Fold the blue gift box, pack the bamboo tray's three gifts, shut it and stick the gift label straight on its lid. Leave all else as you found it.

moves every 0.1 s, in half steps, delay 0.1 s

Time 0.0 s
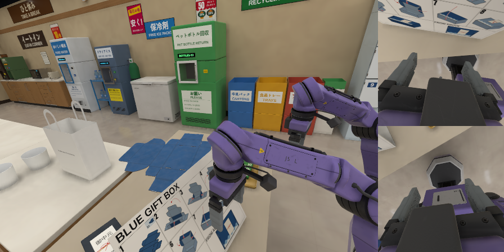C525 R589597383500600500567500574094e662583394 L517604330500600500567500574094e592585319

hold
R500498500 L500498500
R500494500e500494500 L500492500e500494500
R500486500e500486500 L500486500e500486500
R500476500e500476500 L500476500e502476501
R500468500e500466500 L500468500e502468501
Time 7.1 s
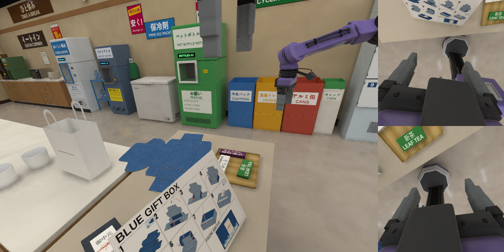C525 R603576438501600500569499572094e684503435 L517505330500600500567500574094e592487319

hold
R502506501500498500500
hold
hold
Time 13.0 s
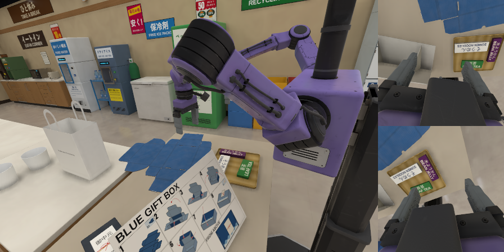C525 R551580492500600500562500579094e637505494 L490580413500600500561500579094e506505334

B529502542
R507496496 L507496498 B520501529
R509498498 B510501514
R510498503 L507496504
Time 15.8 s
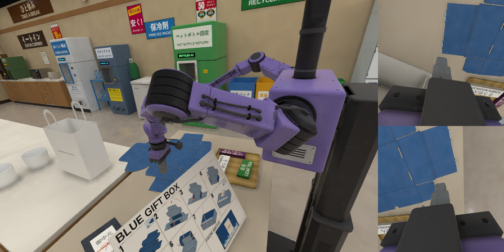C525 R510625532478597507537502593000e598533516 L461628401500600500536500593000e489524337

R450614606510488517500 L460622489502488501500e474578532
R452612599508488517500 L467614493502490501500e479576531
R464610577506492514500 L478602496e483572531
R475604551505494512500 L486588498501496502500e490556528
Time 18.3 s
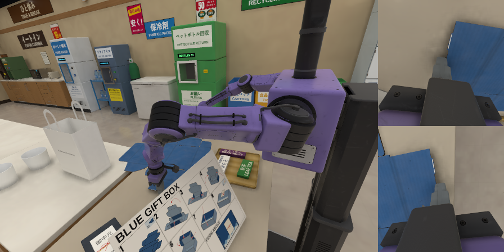C525 R498655550465593511529499596000e583561512 L454656403500600499529501596000e483543350

R491452473 L507450527
R491452466e512462510 L509450534e505474504
R487456463 L513454537e504480507
R488464461 L512460539e504484507
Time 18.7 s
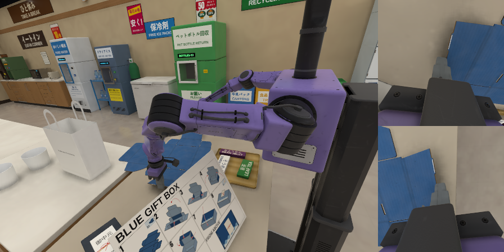C525 R498647548465593512529499596000e584555513 L454649406500600499529501596000e484538351

R489476466 L511470536502500499500
R491486473 L508482529
L507492521
R496500491 L504498514
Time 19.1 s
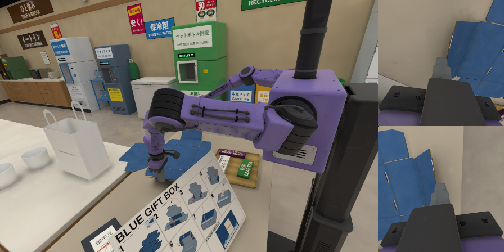C525 R496642543465593512529499596000e585550514 L456643410500600499529501596000e485536352

R499500502 L500498500
R503496513 L497494489
R506486524 L494484478
R508472529 L492472471
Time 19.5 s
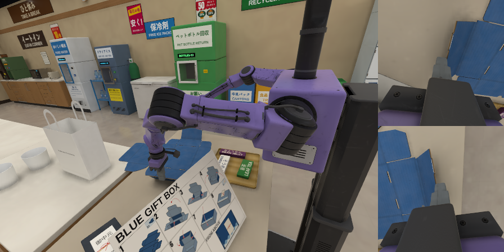C525 R496641543465593511529499596000e586550514 L456643410500600500529500596000e485535351

R507458521 L495458480
R506450502500496500500 L499450496
R512466470502480494500 L505462526499500502500
R524486444505462491500 L508480554501500504500e503496534
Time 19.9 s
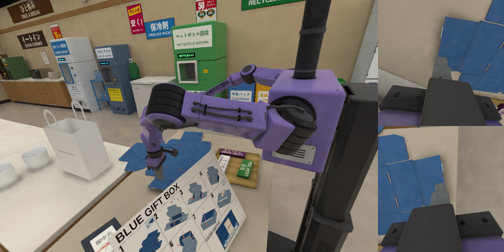C525 R497636546465593510528500596000e588548515 L455637407500600500529500596000e485532347

R538506421508442486500 L511496582502500507500
R547514405509428484500e534488513 L513506597502500507500
R552516396509422482500e532488511 L516508608502500509500
R555518391510418480500e526494509 L517510613502500509500
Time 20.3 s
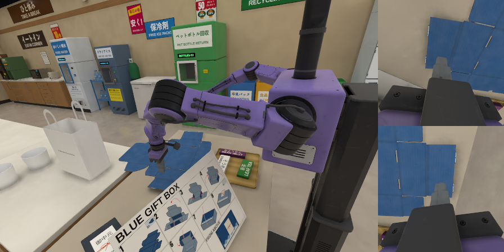C525 R502635536469595505502495600000e592544516 L456635418497600501529500596000e486532355

R556518389510418480500 L516508614504500509500
R557518391510418480500 L516508614504500509500
R557518391510416480500 L515508616504500509500
R557518391510416480500 L515510616504500509500
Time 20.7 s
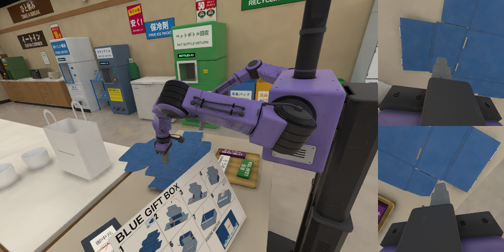C525 R511637518478598499458492591000e596543518 L459636435493600502528501596000e489535369

R557518393510416480500e491496495 L514512614504500509500e535550584
R557520393510418480500e483498493 L513518610504500509500e538562579
R556528397510420480500e475504491 L512536591504500507500
R551538404509426482500e464506486 L508554567
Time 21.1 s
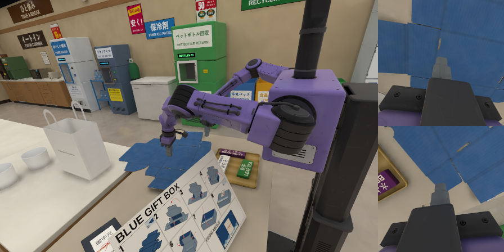C525 R520640501490599497422494562000e595541517 L461638454488599503528501596000e494543384

R538554430506444485500e464522488 L506562539503500505500
R523562454505466491500 L501560519
R513550477501484496500 L498542506
hold
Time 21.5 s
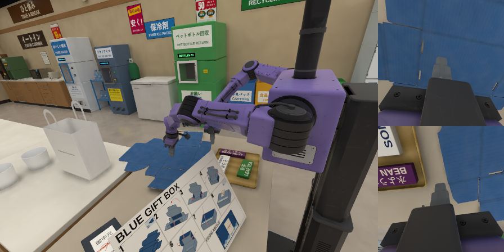C525 R526648489500600500405500532000e589544515 L462647462486599504528500596000e499554391

R503510497500498500500
hold
R500500500
L500500500
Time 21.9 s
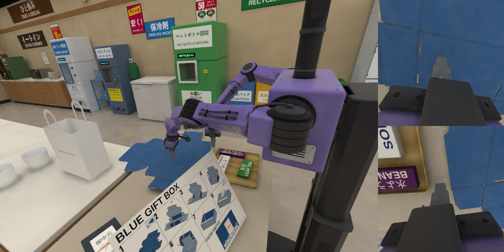C525 R527651488500600500404500529000e588546515 L462650462485599504528500596000e500556392

R500504500 L500500500500500500540
R498518499 L499504502501502498540
R498534499 L499510502501502498540
R498542499 L498518501501502498540
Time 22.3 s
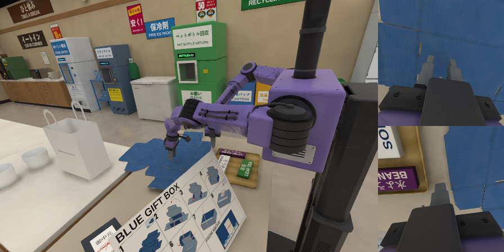C525 R527652488500600500404500529000e588546515 L462650463485599504529500596040e500556392

R498542499 L500526500500500500539
R498530499 L500530500500500500500
L500534500
L501536498
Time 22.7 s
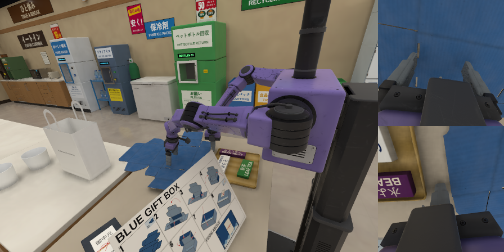C525 R526659488500600500404500529000e585549514 L462653463486599505529500596094e501560393

L501536498
L500530500
L500524500
R491502502
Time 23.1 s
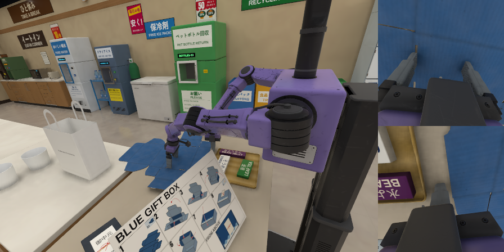C525 R527659487500600500404500529000e585550513 L462658463486599505529500596094e503564394

R484502506
R477502508
R479502509
R482500505
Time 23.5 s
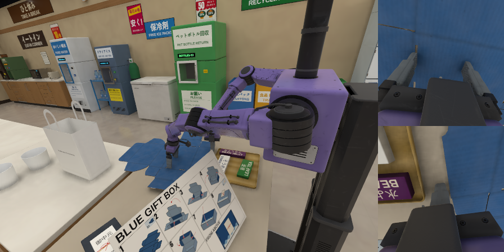C525 R525659488500600500404500529000e584550513 L462658463485599504529500596094e504565394

R486498504
R489494503
R489488503
R488480505e509490505 L500524500
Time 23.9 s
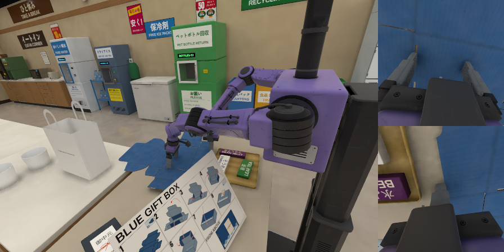C525 R524659488500600500404500529000e583550512 L462658463485599504529500596094e504565394

R486472504e509488505
R482462505e511484505
R476456506
R471452508
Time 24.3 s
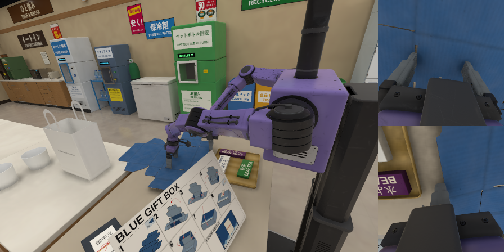C525 R523655489501600500404501529000e584549513 L462658463485599504529500596094e504565394

R464452509
R460456510
R458462509
R462472508
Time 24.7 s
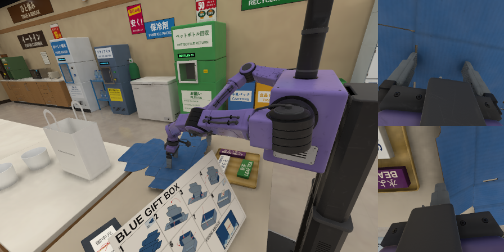C525 R520648490501600500404501529000e584545513 L462658463485599504528500596094e504565394

R476482506
R511492497
R540502490
R558532485e529502516
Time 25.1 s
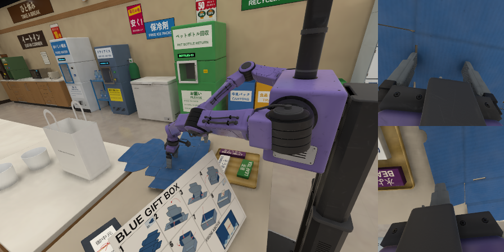C525 R516644490500600500404500529000e583544512 L462658463485599504528500596094e504565394

R559562483e521522514
R541580487e508538508
R521580493
R505556497
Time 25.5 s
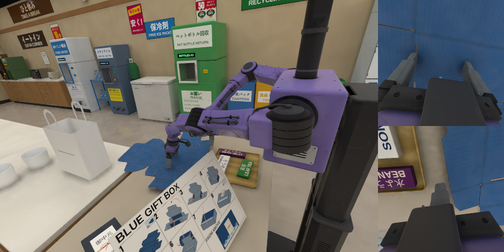C525 R525651488500600500404500529000e587546514 L462658463485599504528500596094e504565394

hold
hold
R498506501
hold
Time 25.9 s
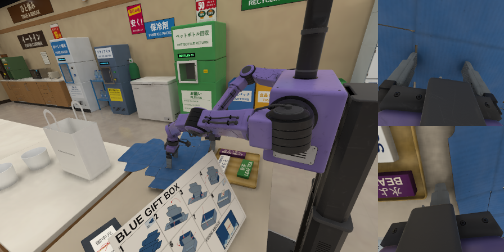C525 R526657487500600500404500529000e585549514 L462658463485599504528500596094e504565394

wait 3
R495504503
R493504504
hold
hold
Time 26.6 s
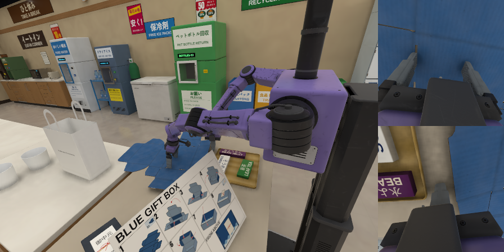C525 R526658487500600500404500529000e585550514 L462658463485599504528500596094e504565394

hold
R485504510500498500500
R475506516
R470506517
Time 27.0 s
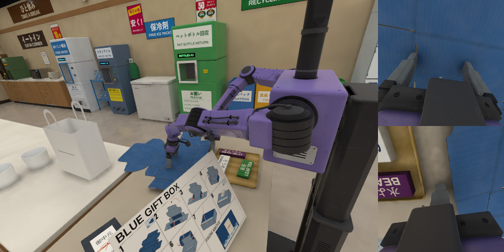C525 R525658488500600500404500529000e585550514 L462658463485599504528500596094e504565394

R476502512500498500500
R481494507
R486484504
R484474506
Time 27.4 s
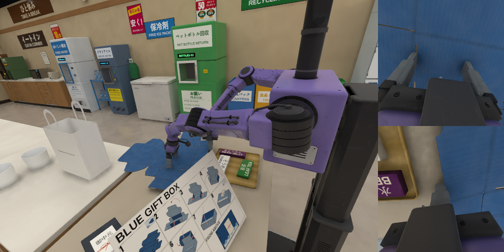C525 R523658489500600500404500528000e583551513 L462658463485599504528500596094e504565394

R481468507
R477464508
R475462510
R470462510e502490501
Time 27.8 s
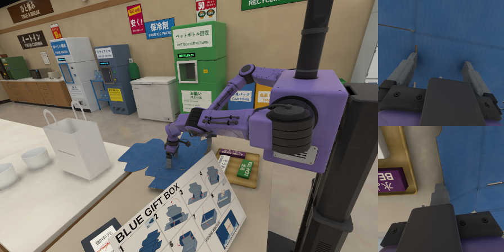C525 R521652490500600500404500527000e584548513 L462658463485599504528500596094e504565395

R466462511e495490496
R457462513e490490493
R448462515e484490489
R439468516e475498485
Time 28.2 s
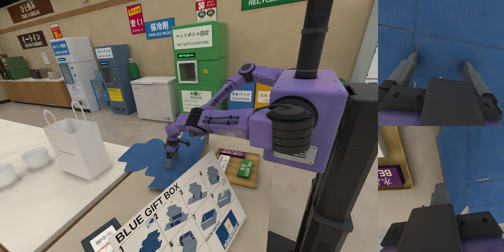C525 R516646491500600500404500527000e583546512 L462658463485599504528500596094e504565394

R434478519
R428488521
R425498523
R425510523
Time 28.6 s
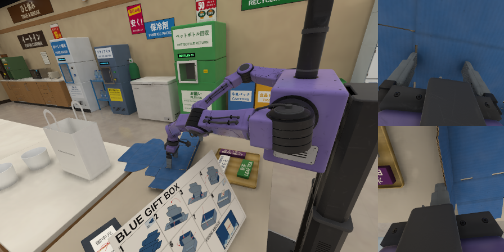C525 R507642494500600500404500527000e579546510 L462658463485599504528500596094e504565395

R428518521
R432526521
R437534518
R446540516
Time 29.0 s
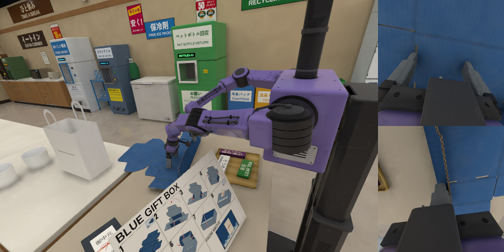C525 R496644497500600500404500527000e571550504 L462658463485599504528500596094e504565395

R455544514
R464542511
R473538509
R479532507
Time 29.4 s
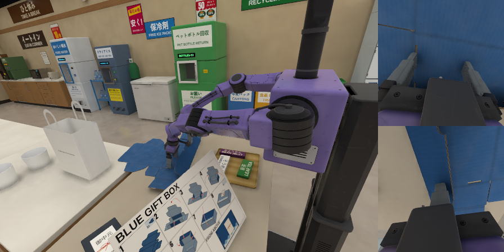C525 R491648499500600500404500527000e566557498 L462658463485599505528500596094e504565395

hold
R488526505
hold
hold
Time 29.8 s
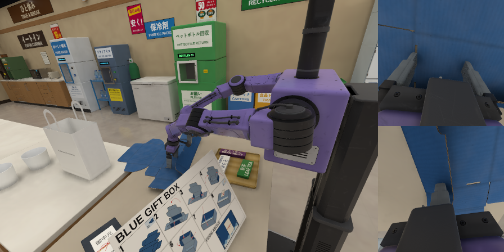C525 R489650499500600500404500527000e564559496 L462658463484599505529500596094e504566395

hold
hold
hold
hold
